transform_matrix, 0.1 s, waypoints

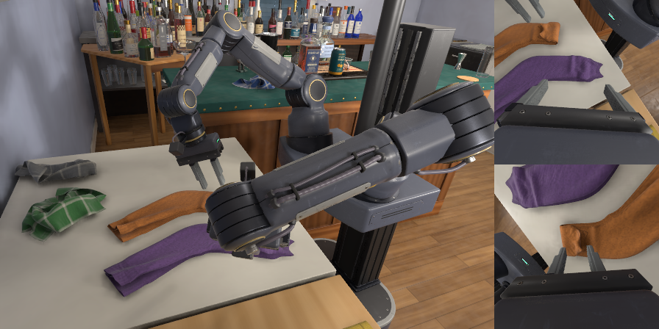R 465 13 851, -31 19 -93, 79 -49 -36, 39. L 472 265 879, -38 -55 -74, -83 56 0, 110. Base. Camera 685 681 1301, -37 -79 -49, -91 40 4
right matrix: 0.528 0.792 -0.307 0.465 0.849 -0.494 0.188 0.013 -0.002 -0.360 -0.933 0.851; gripper: 0.039
left matrix: -0.414 -0.829 -0.376 0.472 -0.617 0.559 -0.553 0.265 0.669 0.004 -0.743 0.879; gripper: 0.110
base: 0.000 0.000 0.000

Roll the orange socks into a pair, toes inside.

right matrix: 0.527 0.845 -0.086 0.452 0.850 -0.524 0.058 0.021 0.004 -0.104 -0.995 0.855; gripper: 0.045
left matrix: -0.416 -0.829 -0.373 0.472 -0.615 0.559 -0.557 0.266 0.670 -0.002 -0.742 0.880
